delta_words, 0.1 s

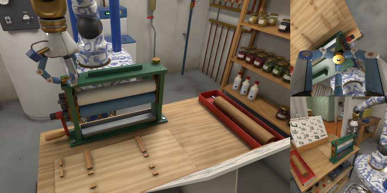R -223 276 495, -1 100 0, -72 -1 69, 26, tips 0 -21 132, 18 11 133, -19 10 133. Base. Camera 519, 1 54 84, 100 -2 0

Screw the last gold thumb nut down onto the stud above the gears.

R up 1 ccw 19 open 2t500498499i501500499m499501499
